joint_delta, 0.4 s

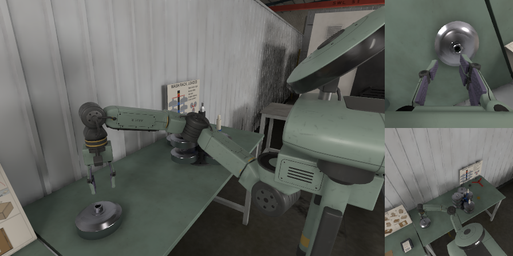R joints 17 110 -81 78 -72 104 -80, 737 232 140, 0 -1 -100, 58 81 -1, 48. Torso joints 600. Base. Camera 164 604 568, 49 -81 -33, -85 -52 2

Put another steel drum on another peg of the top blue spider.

R466474479499475471472500
